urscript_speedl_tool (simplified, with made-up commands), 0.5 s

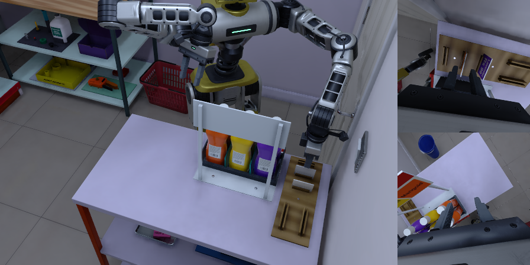R -29 762 991, -25 93 -28, -76 -1 66, 50. L 382 1014 853, 0 100 0, -34 0 -94, 28. Base. Camera 1103, 0 72 70, 100 0 0

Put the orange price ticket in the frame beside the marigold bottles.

right: speedl(in_tool([0.000, 0.000, 0.000, 0.00, 0.00, 0.00]), a=5)
right: rq_move(140)
left: speedl(in_tool([-0.001, 0.000, 0.075, 0.00, 0.00, 0.02]), a=5)
left: rq_move(190)
set_base([0.000, 0.000, 0.000])
